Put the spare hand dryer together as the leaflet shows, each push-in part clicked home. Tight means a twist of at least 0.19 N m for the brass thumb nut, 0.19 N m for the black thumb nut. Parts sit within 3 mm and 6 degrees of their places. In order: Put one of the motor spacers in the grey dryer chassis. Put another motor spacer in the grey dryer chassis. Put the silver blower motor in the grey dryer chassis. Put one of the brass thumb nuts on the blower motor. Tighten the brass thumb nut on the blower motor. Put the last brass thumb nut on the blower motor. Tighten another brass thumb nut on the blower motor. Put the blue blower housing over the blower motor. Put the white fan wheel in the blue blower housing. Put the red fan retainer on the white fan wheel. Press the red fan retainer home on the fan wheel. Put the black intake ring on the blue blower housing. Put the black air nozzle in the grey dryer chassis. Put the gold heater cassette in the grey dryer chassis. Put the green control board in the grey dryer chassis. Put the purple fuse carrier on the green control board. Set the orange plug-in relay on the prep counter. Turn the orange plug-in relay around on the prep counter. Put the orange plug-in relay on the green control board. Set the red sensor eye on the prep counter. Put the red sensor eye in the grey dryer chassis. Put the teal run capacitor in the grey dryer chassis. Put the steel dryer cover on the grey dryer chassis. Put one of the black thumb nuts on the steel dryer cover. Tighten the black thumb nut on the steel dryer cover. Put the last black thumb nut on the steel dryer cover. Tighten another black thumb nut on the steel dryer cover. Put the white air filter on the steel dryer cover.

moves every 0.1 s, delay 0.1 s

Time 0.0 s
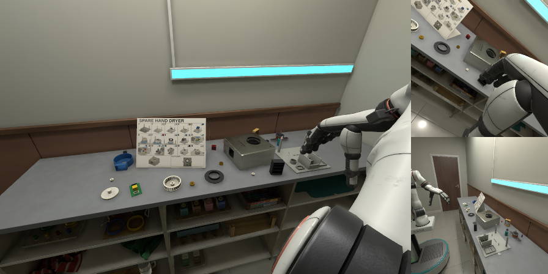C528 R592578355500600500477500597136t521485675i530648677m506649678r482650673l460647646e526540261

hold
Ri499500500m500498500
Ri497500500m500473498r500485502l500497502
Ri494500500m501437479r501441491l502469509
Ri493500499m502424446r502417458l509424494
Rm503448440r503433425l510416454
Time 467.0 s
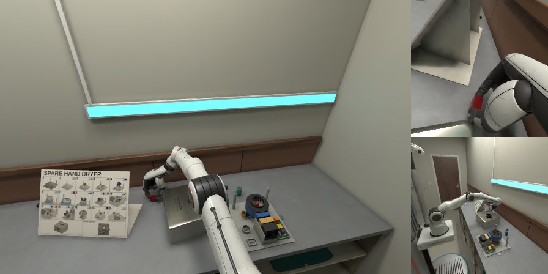C528 R427685422491597476402496521012t522543676i521591678m509562593r486558583l470558574e502597342

R501468498501501500500m500502498r499502498l500501499
R502461494501504499500
R504459488501509498500
R505463483501512498500
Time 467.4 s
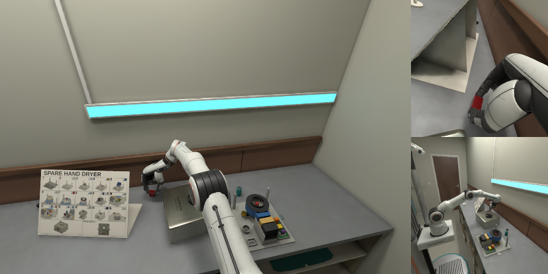C528 R428673421491597477403496524013t522543676i521591678m509564589r486560580l469559572e503589338

R505472478502515497500
R506484476502517497500
R506491475502517497500
R506495475502517497500
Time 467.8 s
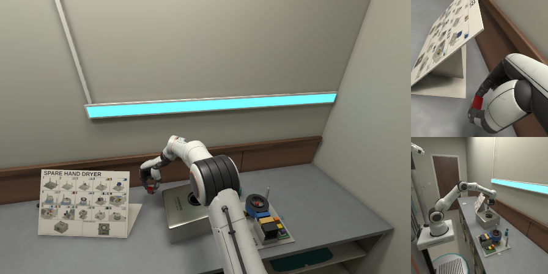C528 R429661413490598482411499545013t522543676i521591678m509564589r485560580l469559572e506567324

R506499475502517497500
R506501475502518498500
R507502475502518498500
R506502476502516498500
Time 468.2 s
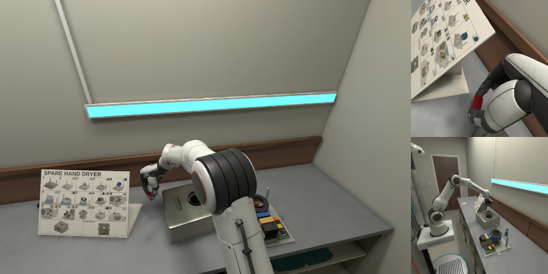C528 R432661403488599488427500568013t522543676i521591678m509564589r485560580l469559572e509554308

R505502477501516498500
R505501480501514498500
R504501483501512498500
R504501485501510499500t500510498r500502499
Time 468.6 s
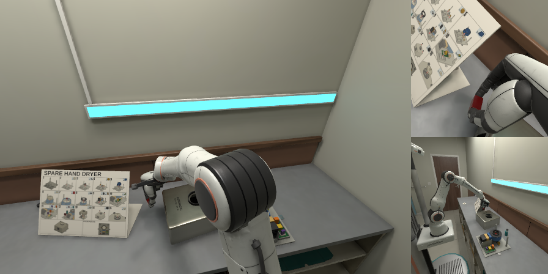C528 R434662394487599492446500584013t522543676i521591678m509564589r485560580l469559572e511548297

R503501487501509499500
R503501488501508499500
R503501489500508499500
R503501488500508500500
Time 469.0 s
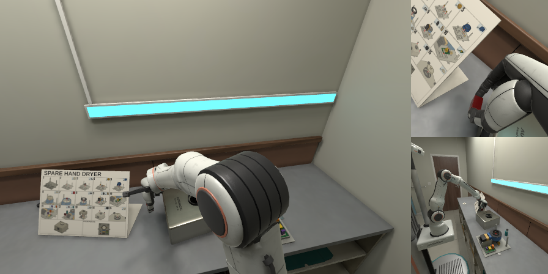C528 R435663388487599496459498591013t521542676i521591678m509564589r486561579l469559572e512546291

R503500488500509500500
R503500487501509500500
R504501486501510500500
R504502484500512500500
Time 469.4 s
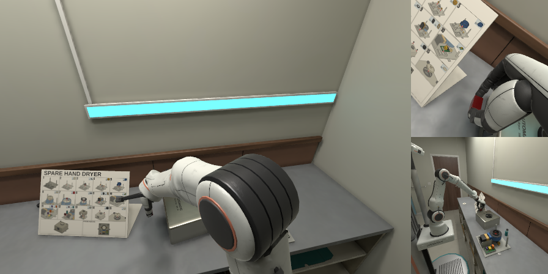C528 R436664383487599498471498596013t521542676i521591678m509564589r486561579l469559572e513544287

R505502481500514500500
R505503478501516500500
R505502477502517501500
R506503477501517501500
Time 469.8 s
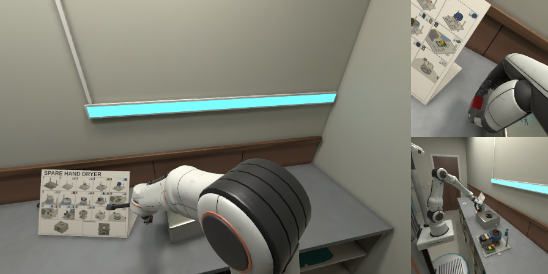C528 R437665375486599503492496600013t521542676i521591678m509564589r486561579l469559572e514543282

R507503476501518501500
R506503476501518501500
R506503476500518502500
R506504476500518502500
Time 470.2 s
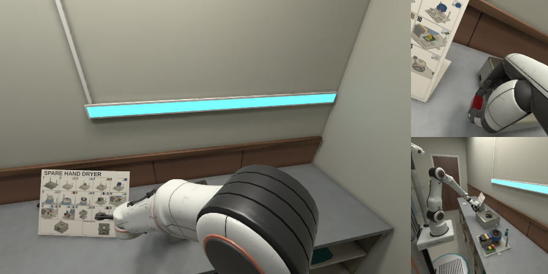C528 R439666366485598510519493598013t521542676i521591678m509564589r486561579l469559572e513542277

R507504476500518502500
R506505476499518502500
R506507476499518503500
R506513477500517503500
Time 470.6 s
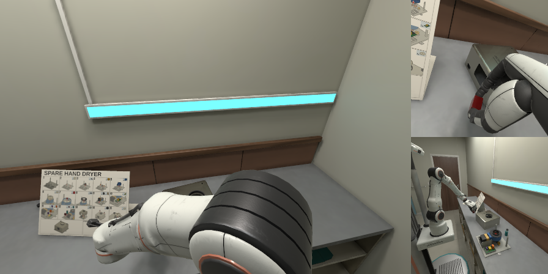C528 R442667356484597515545494589013t521542676i521591678m509564589r486561579l469559572e511542275

R506523479499515503500
R504529484499512502500
R503527491
R502520497499502500500
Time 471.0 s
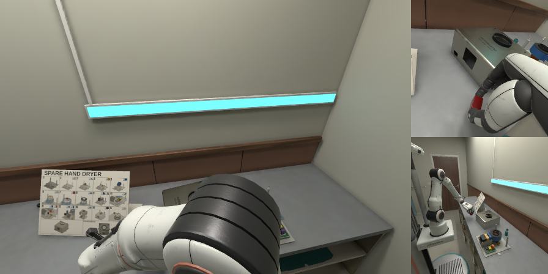C528 R443676347483596520564496576013t521542676i521591678m509564589r486561579l469559572e504544276

hold
hold
R501499499
hold
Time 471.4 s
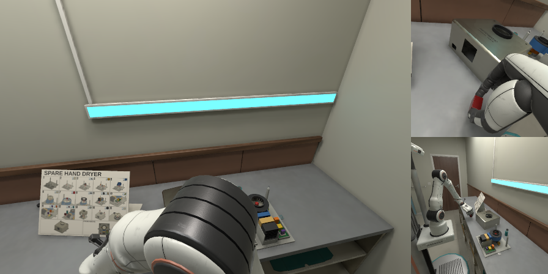C528 R444681346483597520566496575013t521542676i521591678m509564589r486561579l469559572e500546278

R502502501499500500500
R503506504497500500500
R503508505497500500500
R503507504498500500500
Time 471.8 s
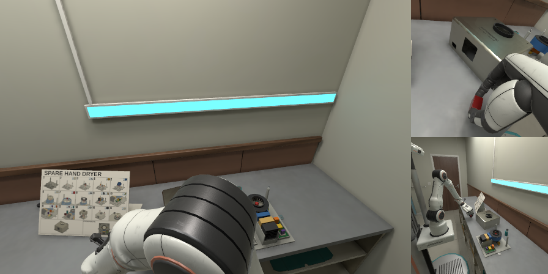C528 R444684347484597517566498575013t521542676i521591678m509564589r486561579l469559572e499547279

R502506502
R502505500
R501504499
hold
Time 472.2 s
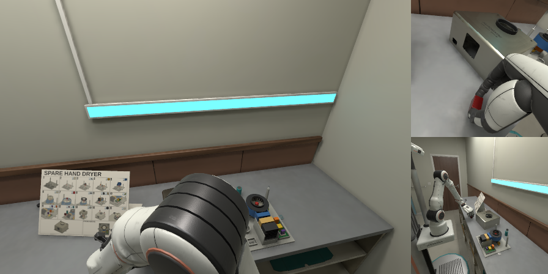C528 R445686348484597516566499575013t521542676i522591677m509564589r486561579l469559572e498547280

hold
Rt500509498i502491498
Rt500504499i501496499
Rt500499500i500501500
hold
Rt500498500i500501500
Rt500498500i500502500
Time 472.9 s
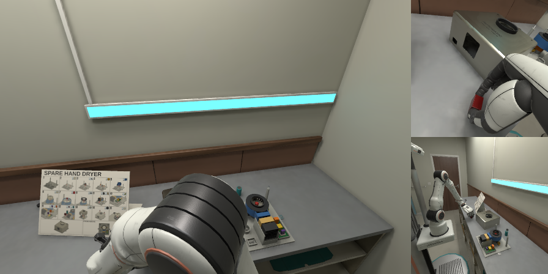C528 R445687348484597516566499575015t521541676i522593678m509564589r486561579l469559572e498547280

Rt500496500i500504500
Rt500496500m500499502r500499501l500499501
Rm500499507r500497504l501497504
Rt500498500m500499508r500495506l500498504
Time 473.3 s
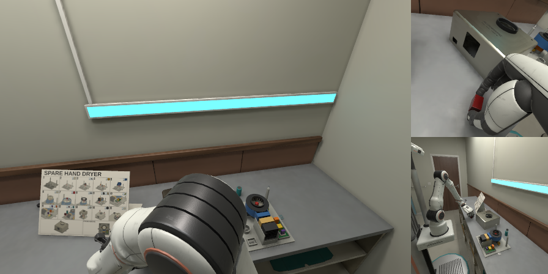C528 R445687348484597516566499575021t521537676i522596678m509564590r486561580l469559573e498547280

Ri499501500m499500509r500498509l501498507
Rm499502505l501499506
Ri500501500m500500503r500499504l501500503
Rm500500503r500500503l500500502
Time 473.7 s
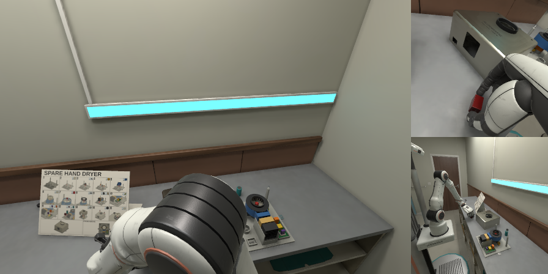C528 R445687348484597516566499575023t521536676i521598678m509563600r486557589l469556580e498547280

Rm500500503r500500503l500500503
R501499500m500500503
R501494500r500500502l501500502
R501487500m500499502
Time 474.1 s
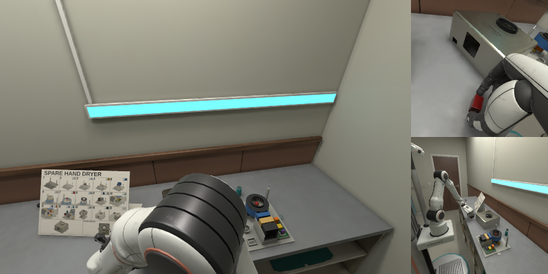C528 R445687348484597516566499575024t521536676i522599678m509563604r486557593l469556584e498547280

R501483500
R501483500
R501488500
hold
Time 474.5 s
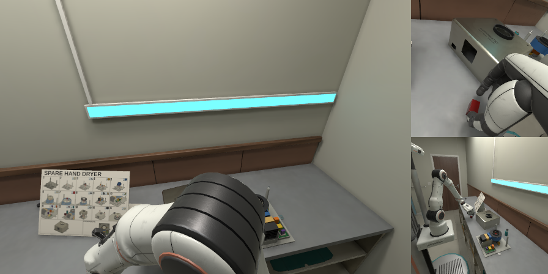C528 R445679348483597516566499575023t521536676i522599678m509562605r486557594l470556584e503545278

hold
hold
hold
R501492500498505500500i500501500
R500486501497509500500t501503500i500497500m500500499r500500499l500500499
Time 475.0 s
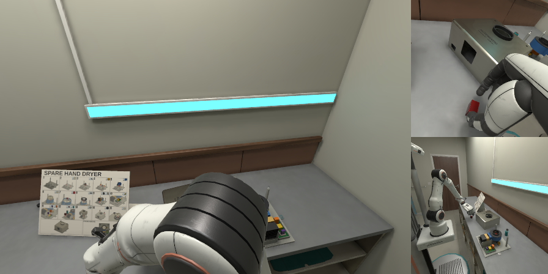C528 R445678348484598515568500573023t521536676i522599678m509562605r486557594l470556584e503545278

R499489501496513500500t500500501i499499500m500500501r499500500l500499500
R499496501496517500500t501502500i500498500m499500500r500500499
R499499501495518500500t501507499i501493499m500500497r500501497l501500498
R500500501495519500500t500499500i500499500m500501500r500500501l501500500
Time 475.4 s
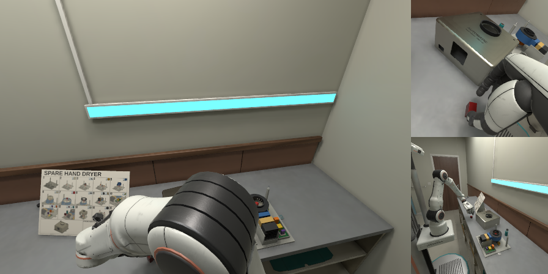C528 R444676348487598513583504555018t522539676i522596678m509561604r486557592l470555584e499547281

R500500501495519499500r500500501
R499500501496518499500
R499499501496518499500m500500501
R500499501496518500500
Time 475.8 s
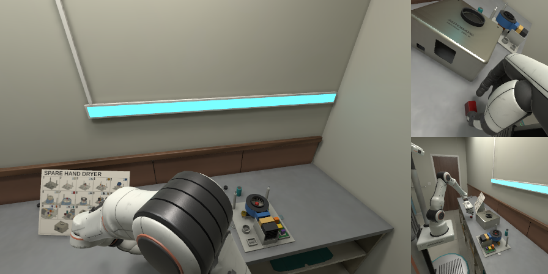C528 R444676348492599509596505529022t521536677i522597678m509562605r486557593l470555584e493551286

R500500501496518500500
R500500501496519499500
R499500501496519499500
R499500501497518499500
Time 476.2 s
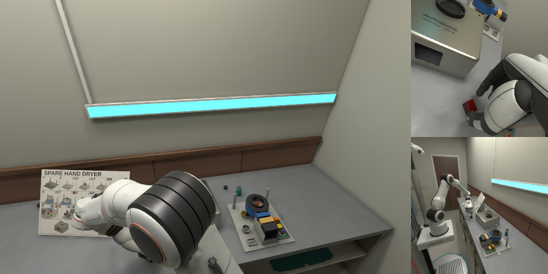C528 R444676348494600506600505504022t521536677i522597678m509562605r486557594l470555584e489555291

R500499501497518498500
R500499501497518498500
R500500501497518499500
R500500501497518498500
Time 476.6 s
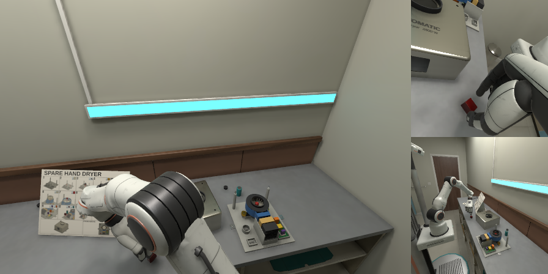C528 R443676349499600502596502472022t521536677i522597678m509562605r486557594l470555584e484561299

R500499501498518498500
R500500500498519498500
R500500500498519498500
R500500501498517498500
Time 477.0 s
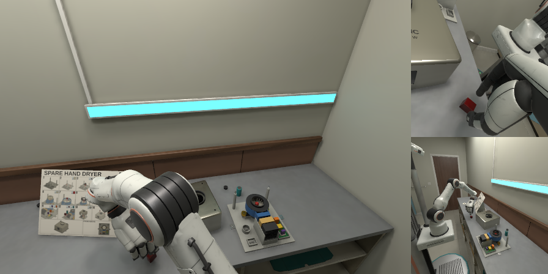C528 R443676349502600499586497449022t521536677i522597678m509562605r486557594l470555584e482565303

R500503500499513499500
R501506500499509499500
R501504499
hold
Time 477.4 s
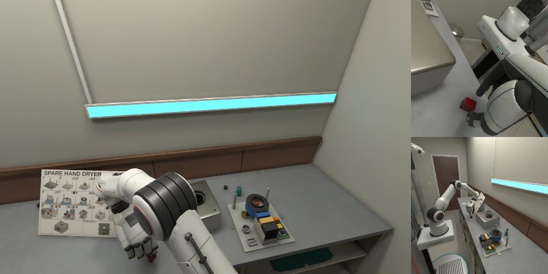C528 R442678349505600496575494434022t521536677i522597678m509562605r486557594l470555584e481570308

hold
hold
R505504497500501500500
R509510496501502500500
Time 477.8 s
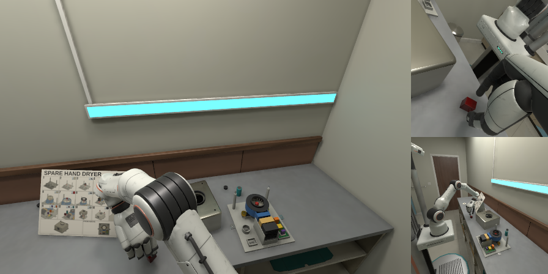C528 R443679349505600496575494434022t521536677i522597678m509562605r486557594l470555584e481569308

R508513497
R504512498
R502510499
R502507499
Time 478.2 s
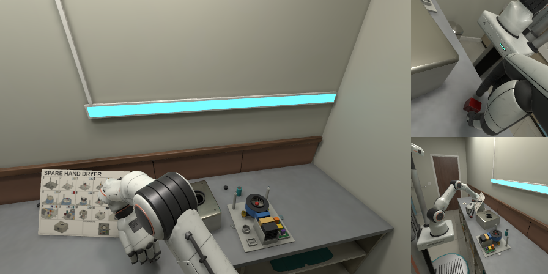C528 R445684348505600497574495433022t521536677i522597678m509562605r486557594l470555584e481570309

R501503499
R501500499
hold
hold
Rt500505500i500496500
